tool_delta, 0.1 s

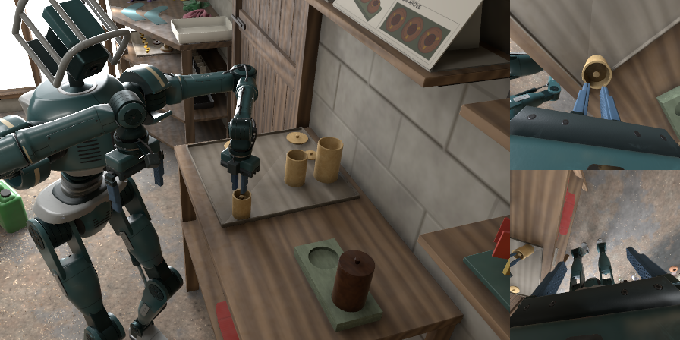R -232 667 829, 0 100 0, -61 0 -80, 110. L -12 898 1157, 0 100 0, 85 0 -53, 20. Base. Camera 1024, 2 58 81, 100 -4 0

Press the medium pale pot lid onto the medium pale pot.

R500500500 L520501496500500500504 B500500500
